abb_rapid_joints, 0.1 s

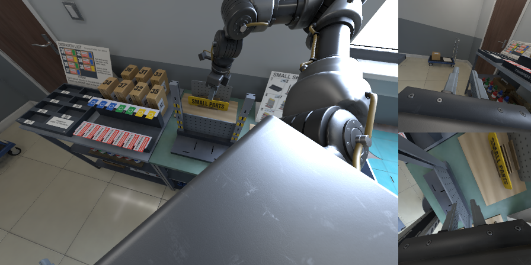R joints 124 66 -119 127 -77 8 127, 426 -402 295, 13 7 -99, 38 -92 -2, 26. L joints -35 30 -24 115 53 5 20, 348 406 101, 96 29 0, 29 -96 0, 26. Torso joints 837. Base. Head -41 56. Camera 104 -46 701, 43 -37 -83, -65 -76 0
T_ROB_R: MoveAbsJ [124.4,65.9,-119.0,126.7,-76.6,8.1,127.0], vmax, fine, tool0;
T_ROB_R: g_MoveTo 25.7;
T_ROB_L: MoveAbsJ [-35.3,29.8,-24.3,115.3,53.3,5.3,19.7], vmax, fine, tool0;
T_ROB_L: g_MoveTo 25.6;
Set_torso [837.1];
Set_base [0.0,0.0,0.0];
Set_head [-40.9,55.8];

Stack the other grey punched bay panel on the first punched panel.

T_ROB_R: MoveAbsJ [131.2,67.3,-124.2,116.7,-80.8,13.1,120.0], vmax, fine, tool0;
T_ROB_L: MoveAbsJ [-35.2,29.8,-24.3,115.3,53.3,5.2,19.8], vmax, fine, tool0;
